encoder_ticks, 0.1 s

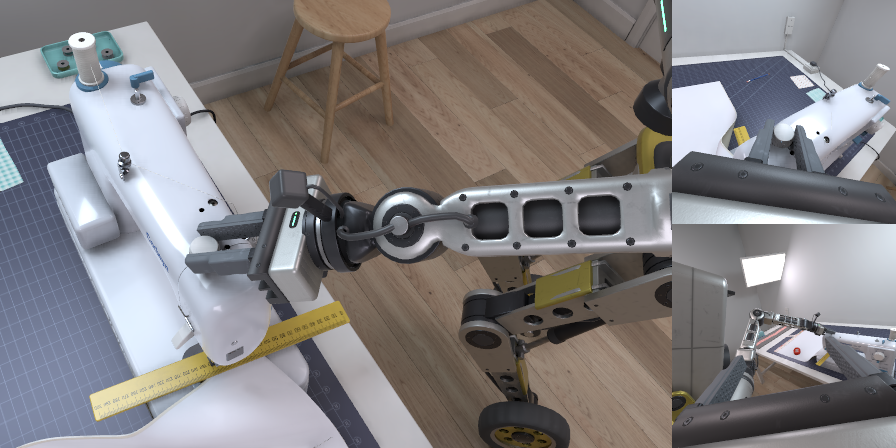R joints 77 31 -7 122 -66 73 12, 269 -70 546, 3 100 -7, 100 -3 1, 110. L joints -17 126 -8 94 76 -3 -129, 565 499 275, 88 6 -46, 6 -100 0, 28. Torso joints 339. Camera 411 824 787, 6 -60 -79, -97 -23 10
2926,2405,1965,3432,1294,2876,2183,110,1854,3476,1960,3121,2912,2014,577,28,339

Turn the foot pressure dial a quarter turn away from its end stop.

2926,2405,1963,3434,1293,2875,2185,110,1795,3619,1832,3090,2952,2233,651,22,340
